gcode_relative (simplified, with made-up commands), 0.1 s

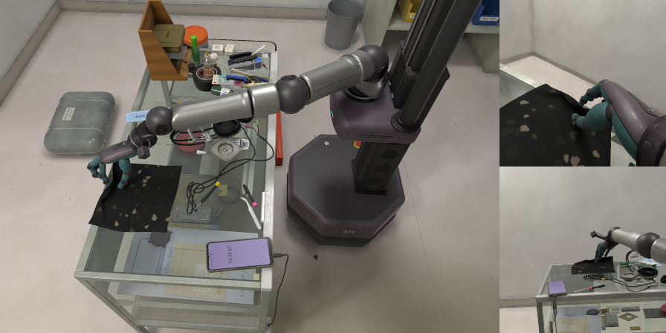R 799 426 771, 17 35 -92, 97 7 21, 27, tips 22 30 125, 21 60 125, 5 84 111, -13 107 122, -32 96 106. Camera 385 966 1631, 3 -58 -81, -100 -6 0

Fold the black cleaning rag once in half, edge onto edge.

G91 G1 X2.5 Y0.2 Z-0.1 A0.0 B-0.7 C-0.5 S27.1
